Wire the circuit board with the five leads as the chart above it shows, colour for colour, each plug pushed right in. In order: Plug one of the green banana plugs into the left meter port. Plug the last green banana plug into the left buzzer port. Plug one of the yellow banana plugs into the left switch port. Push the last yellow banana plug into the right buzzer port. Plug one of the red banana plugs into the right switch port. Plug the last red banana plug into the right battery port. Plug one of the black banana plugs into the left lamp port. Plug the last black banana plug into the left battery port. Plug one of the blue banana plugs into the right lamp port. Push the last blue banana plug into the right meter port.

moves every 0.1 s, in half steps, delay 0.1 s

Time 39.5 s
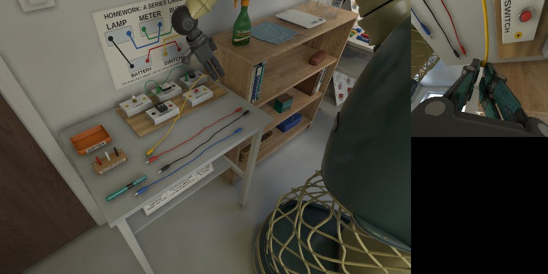C545 R511622458547588507485500599011e573498485

R468478504500540533500
R471488505503540533500e548478511
R473498501504540535500
R475504497508540534500
R474508495511540534500
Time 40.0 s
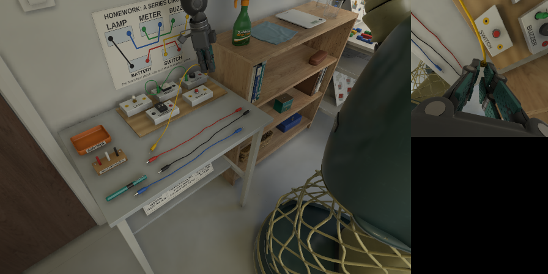C545 R503618460517598496522500597011e586491488

R474512492514540532500
R473514491516540531500e482448413
R472516489517540530500e467448390
R470516487521540527500e456454375
R470516487522538526500e446466366
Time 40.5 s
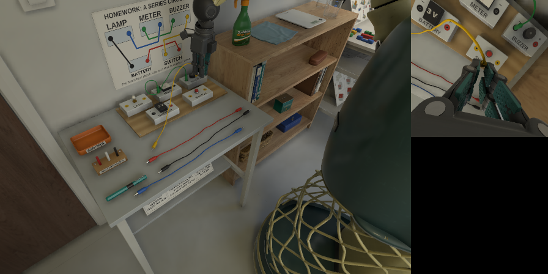C545 R495621458489599508557500582011e584479469

R475516487520532520500e442476361
R479514489516524515500e446484363
R487508492512516509500e461492396
hold
hold
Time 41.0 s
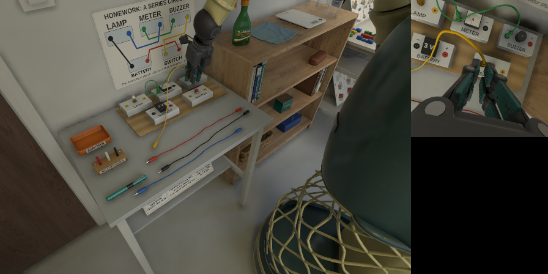C545 R489625456477593528577500564011e571473437

R501502502
hold
hold
hold
R502500499
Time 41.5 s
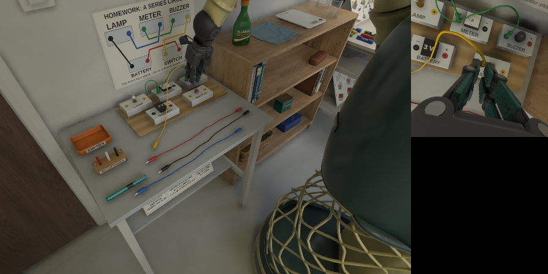C545 R489625456477593529577500563011e571473436

R500500497
hold
hold
hold
R500520500
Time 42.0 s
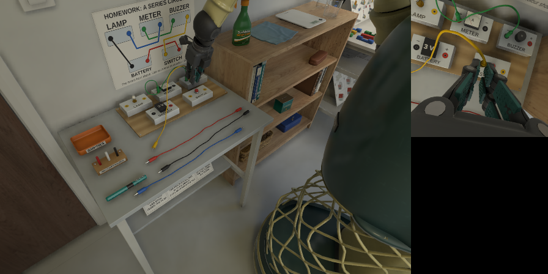C545 R489625456477593529577500563011e570473435

R500540500498500501500
R498552501
R501554502
R501550502
R500542500498500501500e463524471
